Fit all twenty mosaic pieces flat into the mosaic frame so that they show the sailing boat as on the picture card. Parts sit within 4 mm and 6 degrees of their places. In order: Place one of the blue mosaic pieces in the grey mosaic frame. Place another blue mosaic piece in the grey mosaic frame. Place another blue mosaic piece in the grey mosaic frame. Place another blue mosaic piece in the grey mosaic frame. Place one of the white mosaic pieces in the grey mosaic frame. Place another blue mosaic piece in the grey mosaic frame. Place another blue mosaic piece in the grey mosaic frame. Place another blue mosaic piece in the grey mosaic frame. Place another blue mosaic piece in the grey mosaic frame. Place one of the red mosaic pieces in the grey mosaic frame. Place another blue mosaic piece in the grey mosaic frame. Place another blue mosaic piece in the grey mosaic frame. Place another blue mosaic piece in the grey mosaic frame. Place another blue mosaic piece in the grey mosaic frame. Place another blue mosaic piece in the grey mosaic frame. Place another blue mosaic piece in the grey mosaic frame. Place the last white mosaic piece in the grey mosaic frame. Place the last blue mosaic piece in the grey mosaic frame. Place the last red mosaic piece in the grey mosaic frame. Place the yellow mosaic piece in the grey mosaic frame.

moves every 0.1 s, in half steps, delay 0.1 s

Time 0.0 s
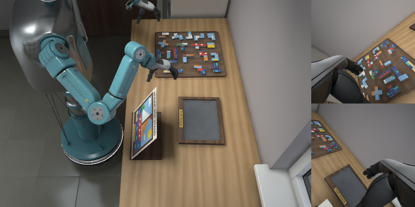C555 R507742453500600500598500519096t515488623i521606624m504606625e446739405 L490756569500600500402500481096t515512623i521394624m504394625e426733621

hold
Lm500502500
Li498500500m500519499
Li496500500m500544485
Li495500500m501556462
Lm502542456
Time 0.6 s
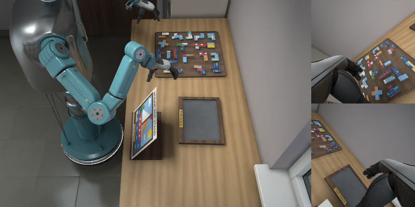C555 R507742453500600500598500519096t515488623i521606624m504606625e446739405 L490756569500600500402500481081t515512623i518394624m504438610e426733621

Li498500500m502519468
hold
Lm500501493
Li500501500m500500495
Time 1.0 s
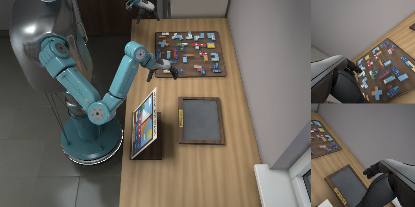C555 R507742453500600500598500519096t515488623i521606624m504606625e446739405 L490756569500600500402500481072t515512623i516395624m506457578e426733621

L502500509t500494501i500506501
L507500522t500489501i500511501
L514500546500498500500t500488501i499514498
L522500573500496500500t500489499i499514492
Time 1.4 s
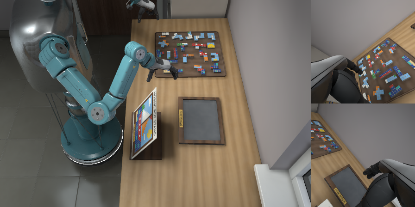C555 R507742452500600500598500519096t515488623i521606624m504606625e446739405 L491756574500600500402500480056t515502624i516407625m506456574e424733623

L528500594500496500500t500489493i500513485
L530500603500496500500t500487486i501512485
L529500599500496500500t500489484i501510490
L527500590500496498500t501491488i501503496
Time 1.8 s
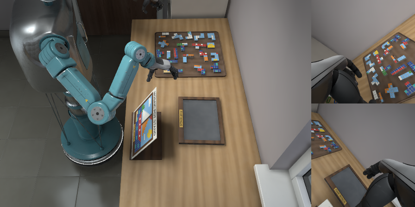C555 R507742453500600500598500519096t515488623i521606624m504606625e446739405 L497756594499600500403499477032t516487612i516424608m506456574e417731630

L519500568t500495494i500503499
L513500544500498498500t500497498i500503500
L507500524500498500500t500497499i500501500
Lt500496499i500503499m500500499
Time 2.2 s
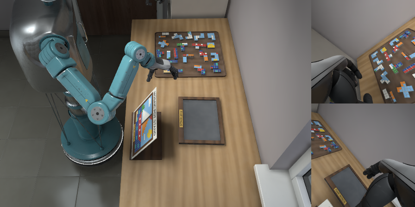C555 R507742453500600500598500519096t515488623i521606624m504606625e446739405 L500756605500600500403500476025t516481606i517427607m506456574e415730632

Lt500498500i500501500m500501500
Lt500499500i500503500m500500499
Lt501495499i501506498m500500497
Lt500501500i500501500m500499500 B500500499
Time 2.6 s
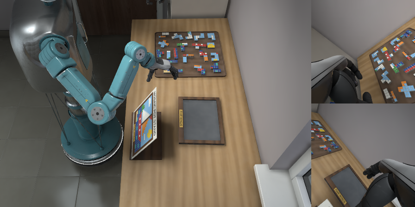C555 R507742453500600500598500519096t515488623i521606624m504606625e446739405 L500756605500600500403500476020t516478606i517430607m506457573e415729632

Lt501500501i500498501m500500501 B501500495
Lt500501501m500500502 B503500487
B506499477
B508499467
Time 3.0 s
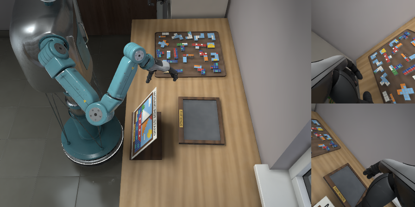C555 R506742448500600500599500515096t515488623i521606624m504606625e443739403 L505756601500600500402500480020t517478607i517428608m506456574e421730631

B510499459
B512499452
B513498445
B515498438
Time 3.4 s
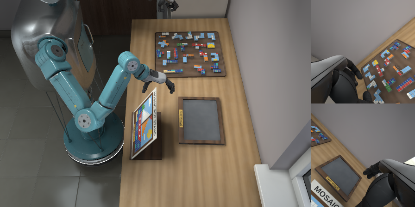C555 R501742430500600500600500501096t515488623i521606624m504606625e432739394 L522756581500600500400500494020t517478607i517428608m506456574e443730623

B516498433
B517498429
B518497425
B519497422
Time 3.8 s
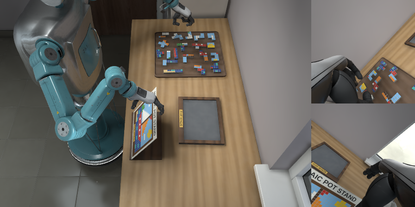C555 R487742404500600500598500479096t515488623i521606624m504606625e413739384 L542756547500600500401500516020t517478607i517428608m506456574e474729605

B519497421
B519497421
B518497422
B518497423
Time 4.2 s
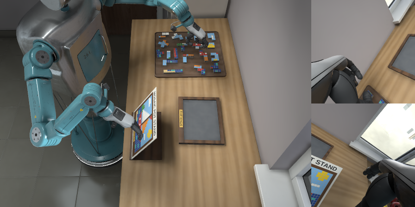C555 R467742380500600500590500456096t515488623i521606624m504606625e389739379 L554756505500600500408500540020t517478607i517428608m506456574e502729578

B518498426
B517498430
B515498435
B514498441
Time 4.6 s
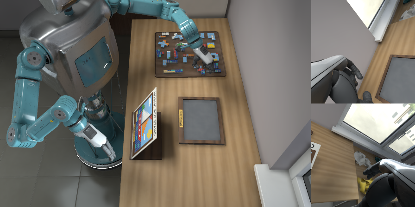C555 R444742363500600500578500437096t515488623i521606624m504606625e368739379 L556756466500600500419500559020t517478607i517428608m506456574e522729549

B513498447
B511499454
B509499463
B507499471
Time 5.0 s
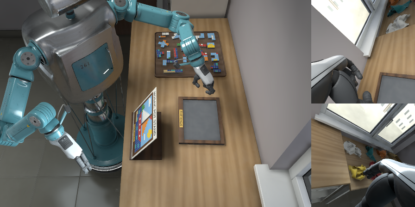C555 R426742355500600500568500427096t515488623i521606624m504606625e354739382 L553756440500600500428500570020t517478607i517428608m506456574e531729528

B505499480
B502500489
hold
hold
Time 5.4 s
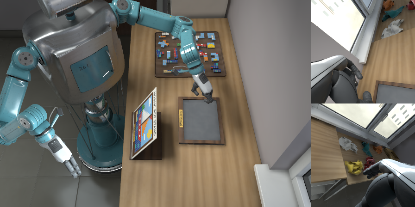C555 R421742353500600500565500424096t515488623i521606624m504606625e350739383 L551756434500600500431500573020t517478607i517428608m506456574e532729521

hold
L500500498
hold
hold
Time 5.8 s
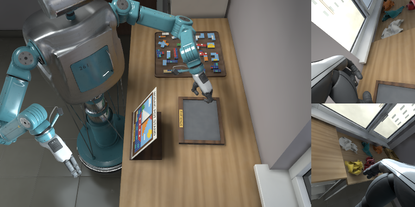C555 R421742353500600500565500424096t515488623i521606624m504606625e350739383 L551756434500600500431500573020t517478607i517428608m506456574e532730522

hold
R500504500 L500504500
R500516498e498512498 L500516500e497528495
R500530498e499528496 L500532500e496554491
R500546500e497540495 L500548498e496568489
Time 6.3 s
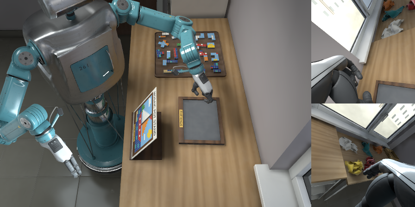C555 R421744353500600500565500424096t515488623i521606624m504606625e350742383 L551758434500600500431500573020t517478607i517428608m506456574e532735521

R500554498e493544496 L502554498e496570491
R500552500e495544497 L500552500e498566491
R500548500e497542495 L500546500e500560492
R500544500e497542493 L500544500e502556492
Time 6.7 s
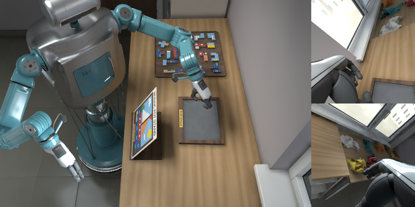C555 R421755353500600500565500424096t515488623i521606624m504606625e348752382 L551769434500600500431500573020t517478607i517428608m506456574e531749519

R500542500e500542492 L500544500502500500500e502558492
R500542500e498540491 L500544500e502560492
R500542500e498538491 L500540500500500500500e500560492
R500534502e498534489 L500532500e502556490
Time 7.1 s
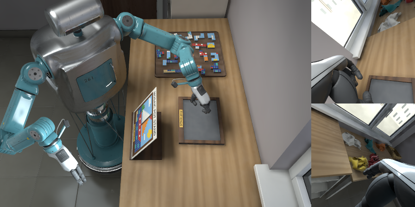C555 R421765353500600500565500424096t515488623i521606624m504606625e348760381 L551779434500600501431499573020t517478607i517428608m506456574e532762518

R498518502e500522490 L500516502e501542488
R498504500e499506494 Le500522492
hold
R500500502 L498500500
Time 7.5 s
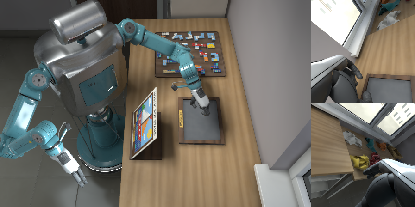C555 R421768353500600500565500424096t515488623i521606624m504606625e348763379 L551782434500600500431500573020t517478607i517428608m506456574e532767516

L498504500500500500500
hold
L502502502500498500500
L502502517500490500500
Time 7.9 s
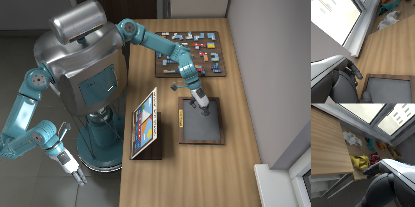C555 R421768353500600500565500424096t515488623i521606624m504606625e348763379 L551782434500600500431500573020t517478607i517428608m506456574e532767516

L504508538500482500500
L508516574500468500500
L513524604500456500500
L515528624500450500500
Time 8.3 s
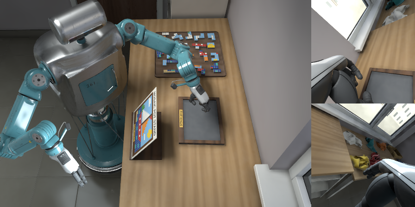C555 R421768353500600500565500424096t515488623i521606624m504606625e348763379 L552784445500600500419500559020t517478607i517428608m506456574e531769528

L515528633500448500500
L515528635500446500500
L515530631502448500500
L514524610502458500500
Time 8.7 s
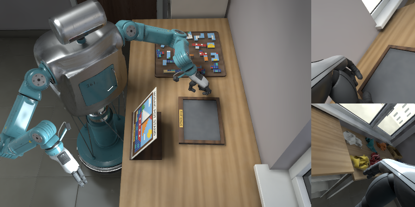C555 R421768353500600500565500424096t515488623i521606624m504606625e348763379 L555790472500600499403501525020t517478607i517428608m506456574e527765551

L511518587502468500500e486444573
L510516574502470500500e492422564
L507516569502472500500
L506514565502476500500
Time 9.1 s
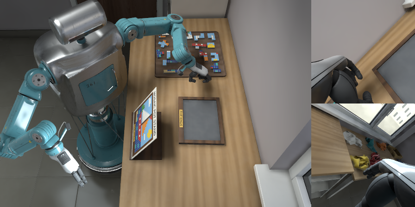C555 R421768353500600500565500424096t515488623i521606624m504606625e347763379 L558794491501600500400501501020t517478607i517428608m506456574e524751566

L507514561500476502500
L507514561500476502500
L508514565502476500500
L509518586502468498500
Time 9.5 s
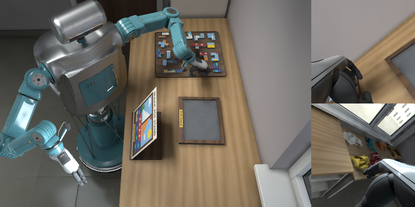C555 R421768353500600500565500424096t515488623i521606624m504606625e347763379 L559797504500600499401499483020t517478607i517428608m506456574e516757572

L513526614502456498500
L515530633502448500500
L516530637502448500500e429534531
L515530635502448500500e437524527
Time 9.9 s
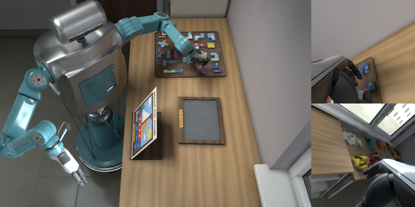C555 R421768353500600500565500424096t515488623i521606624m504606625e347763379 L562802528500600499412499453020t517478607i517428608m506456574e500768579

L515530635502448500500e447520519
L517530635502448498500e456516513
L517530635502448498500e467510509
L515530633500448500500
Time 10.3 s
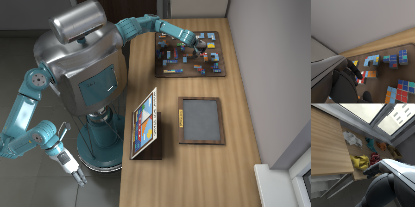C555 R421768353500600500565500424096t515488623i521606624m504606625e348763379 L565808557500600500435500424020t517478607i517428608m506456574e491771582

L515530633500448500500
L517530633502448498500
L517530631502448498500e515496495
L515528622502450500500e528490494
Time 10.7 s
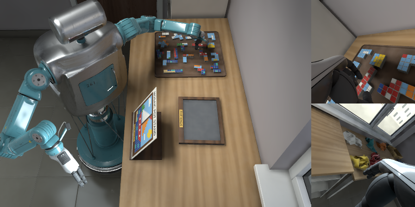C555 R421768353500600500565500424096t515488623i521606624m504606625e347763379 L568814585500600499468499405020t517478607i517428608m506456574e490772582

L514524608500452498500
L511518578502462498500
L510510547502476498500
L507506524502488498500
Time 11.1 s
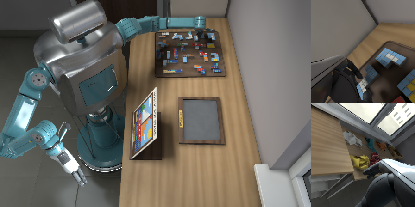C555 R421768353500600500565500424096t515488623i521606624m504606625e348763379 L570819605500600499499499400020t517478607i517428608m506456574e496771580

hold
hold
hold
hold
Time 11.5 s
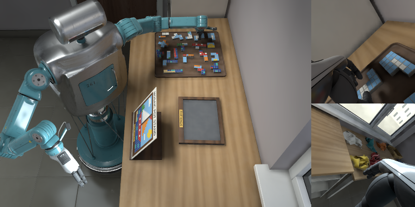C555 R421768353500600500565500424096t515488623i521606624m504606625e348763379 L571819607500600500502500400020t517478607i517428608m506456574e497771580

L500508500
L500518500500502502500
L500522500
L500520498
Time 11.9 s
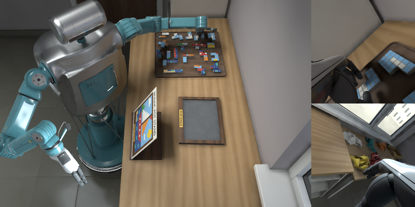C555 R421768353500600500565500424096t515488623i521606624m504606625e348763379 L571821607500600500501500400020t517478607i517428608m506456574e497771579

hold
L500504500
hold
hold
hold
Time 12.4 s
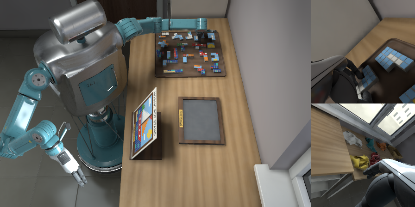C555 R421768353500600500565500424096t515488623i521606624m504606625e348763379 L571824607500600500501500400020t517478607i517428608m506456574e497772579

Lt500495500i500505500
hold
Lt501495500i501505500
Li501505500
Li501505500
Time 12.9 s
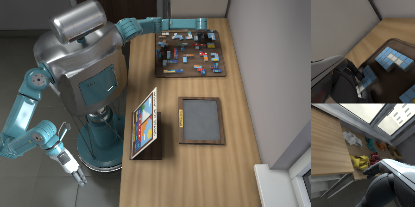C555 R421768353500600500565500424096t515488623i521606624m504606625e348763379 L571824607500600500501500400012t517472607i518434608m506456574e497772579

Lt500499500i500505500
Lt500498500i500499500
Lt500500499i500501499
Lt500497498i501505498m500500498
Lt500494497i501509496m500500497
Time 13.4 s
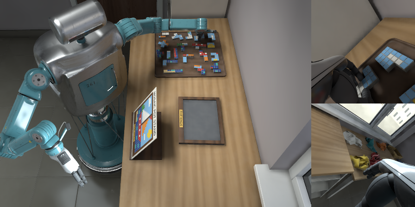C555 R421768353500600500565500424096t515488623i521606624m504606625e348763379 L571824607500600500501500400010t517472607i518436608m506456574e497772579

L500498500t500493497m500500497
L500496500t501492497i502509496m500500497
L500482500i502509496m500500497
L500460500m500500497
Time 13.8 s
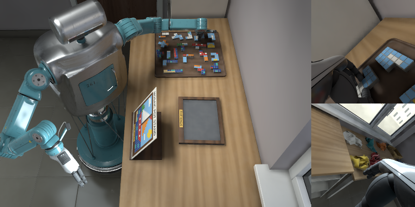C555 R421768353500600500565500424096t515488623i521606624m504606625e348763379 L571823607500600500501500400009t518471606i518437608m506456570e497772579

L506450493500506500500m500500497
L513456480500518500500
L528468457500538500500m500500497e497484512
L548478431500558500500
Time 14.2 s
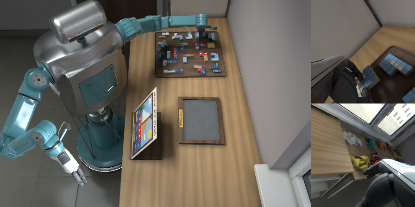C555 R421768353500600500565500424096t515488623i521606624m504606625e348763379 L572814604500600500492500400008t518470607i519437608m506456567e497769581

L560488409500570500500m500500497
L562494397500574500500
L558498390500576500500e517488498
L555500385498576500500m500499499e519484496
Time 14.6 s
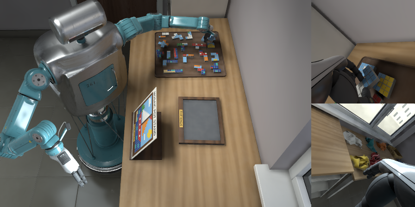C555 R421768353500600500565500424096t515488623i521606624m504606625e348763379 L585812585499600501445500417008t518470607i519437608m506456564e500766581

L547500382498576500500e522486493
L542498380498576500500e525486491
L534500378498576500500e527484490
L528500377498576500500e529480488
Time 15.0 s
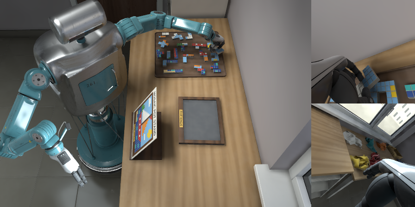C555 R421768353500600500565500424096t515488623i521606624m504606625e348763379 L594812560499600501409500458009t518470607i519437608m506455563e505763579

L518500375498576500500e532476487
L508500373496576499500e534474485
L500498373496576499500
L492498373498578500500
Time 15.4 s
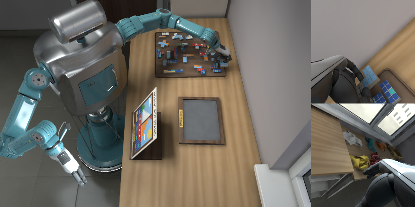C555 R421768353500600500565500424096t515488623i521606624m504606625e348763379 L597812534500600501401500513009t518470607i519437608m506455563e513757575

L485498384498572500500
L483498402498560500500
L481498412498554502500
L479498419498550502500
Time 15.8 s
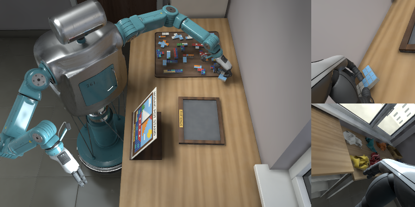C555 R421768353500600500565500424096t515488623i521606624m504606625e348763379 L594812511500600501418500558009t518470607i519437608m506455563e522748570

L478498427498548500500e519518469
L474500426498548500500e508562467
L466504416498554502500
L455506402500564502500
